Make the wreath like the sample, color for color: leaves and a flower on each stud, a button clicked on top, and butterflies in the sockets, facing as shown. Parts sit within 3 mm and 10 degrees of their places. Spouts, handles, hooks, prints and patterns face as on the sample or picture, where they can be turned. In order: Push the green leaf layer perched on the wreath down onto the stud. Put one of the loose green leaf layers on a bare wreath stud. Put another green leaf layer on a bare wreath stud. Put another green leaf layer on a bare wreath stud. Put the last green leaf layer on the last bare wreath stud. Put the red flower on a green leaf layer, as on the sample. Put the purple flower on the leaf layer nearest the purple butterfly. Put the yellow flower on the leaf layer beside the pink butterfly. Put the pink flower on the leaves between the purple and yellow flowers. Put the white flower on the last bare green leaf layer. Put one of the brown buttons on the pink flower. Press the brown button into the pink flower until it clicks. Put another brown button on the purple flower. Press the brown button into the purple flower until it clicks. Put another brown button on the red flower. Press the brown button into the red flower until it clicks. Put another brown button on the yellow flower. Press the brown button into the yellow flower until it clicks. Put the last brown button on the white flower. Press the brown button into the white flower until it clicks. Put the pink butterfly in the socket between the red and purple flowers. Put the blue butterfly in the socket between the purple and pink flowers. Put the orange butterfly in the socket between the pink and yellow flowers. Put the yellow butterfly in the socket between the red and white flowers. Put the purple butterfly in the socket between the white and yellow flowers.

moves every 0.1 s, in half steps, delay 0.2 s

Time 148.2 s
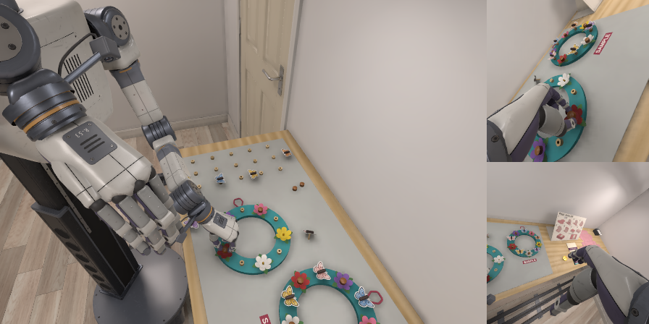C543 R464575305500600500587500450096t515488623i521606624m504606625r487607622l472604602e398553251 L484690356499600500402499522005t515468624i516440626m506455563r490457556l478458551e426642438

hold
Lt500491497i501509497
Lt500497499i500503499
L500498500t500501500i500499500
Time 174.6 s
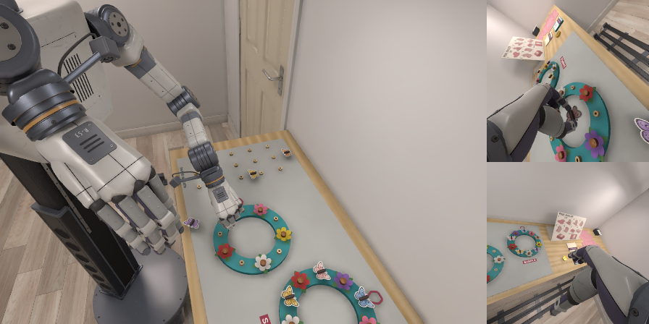C543 R464575305500600500587500450096t515488623i521606624m504606625r487607622l472604602e398553251 L484677372522597510464499593011t515472625i516436625m506456567r490459559l479459553e444630468

hold
L500502500500500500500
L500500500
hold
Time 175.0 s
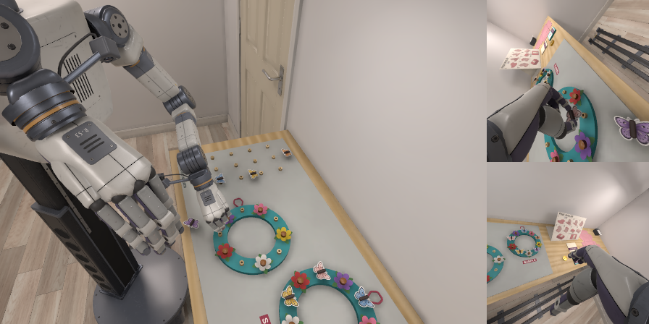C543 R464575305500600500587500450096t515488623i521606624m504606625r487607622l472604602e398553251 L479680371526596508469500595010t515472624i515436625m506456567r490458559l479459553e439631470

hold
L503512499494498500500
L504524499489498501500
L504526501490498499500
L502520501
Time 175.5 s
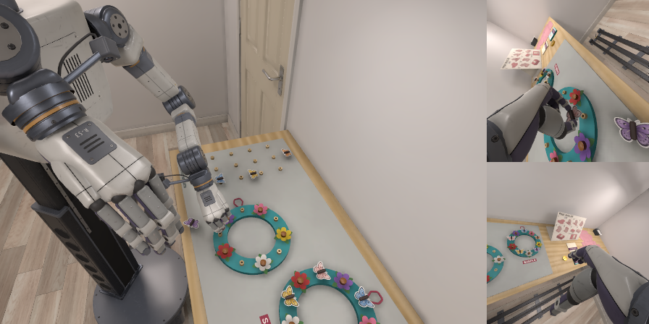C543 R464575305500600500587500450096t515488623i521606624m504606625r487607622l472604602e398553251 L479682371526596506469502595010t515472624i515436625m506456567r490458559l479459553e439631470

L500516500
L500516500
hold
L500506500
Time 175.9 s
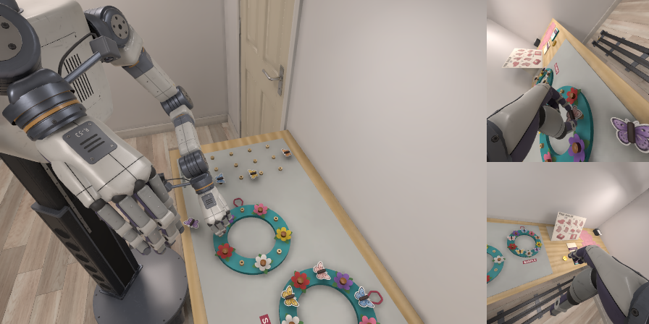C543 R464575305500600500587500450096t515488623i521606624m504606625r487607622l472604602e398553251 L479686371527596503468506595010t515471624i515436625m506456567r490458559l479459553e437632471

hold
hold
L500510500
L500518500
